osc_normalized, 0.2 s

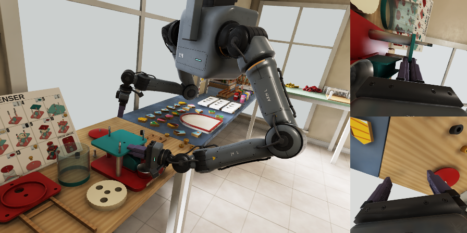R 255 -368 98, 10 -13 -99, 42 90 -8, 94. L 358 81 113, 70 -71 0, 0 0 100, 8. Base. Camera 632 794 550, -51 -79 -35, -86 50 12

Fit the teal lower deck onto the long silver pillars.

[0.000, 0.000, 0.000, 0.000, 0.000, 0.000, -1.00, -0.002, -0.001, -0.007, 0.010, 0.003, 0.000, 0.58, 0.000, 0.000, 0.000]
